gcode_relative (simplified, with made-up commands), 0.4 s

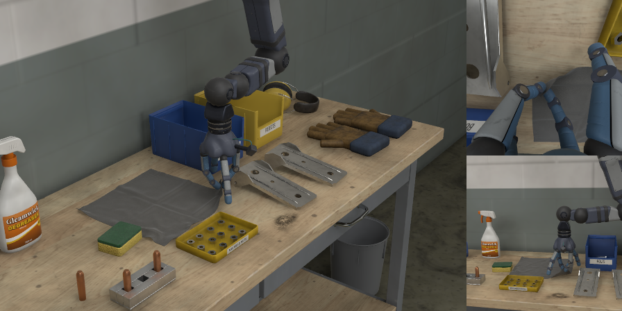R -10 136 944, 0 0 -100, 67 74 0, 0, tips 0 -7 148, 93 0 144, 0 8 148, -91 0 145. Base. Camera -1066 1537 1848, 53 -73 -43, -81 -58 -1

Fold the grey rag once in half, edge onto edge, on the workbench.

G91 G1 X23.3 Y10.9 Z31.7 A2.3 B0.1 C-6.2 S0.3
M100 (index) -1.3 0.0 0.5
